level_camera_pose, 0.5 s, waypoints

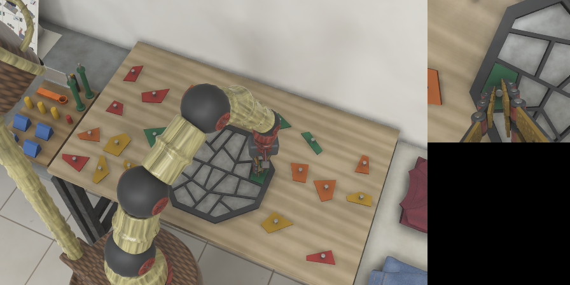R 147 1516 841, 1 100 0, -100 1 -7, 11. Base. Camera 1550, -1 85 53, 100 1 0
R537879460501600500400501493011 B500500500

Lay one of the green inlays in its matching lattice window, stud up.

R537879460501600500400501494025
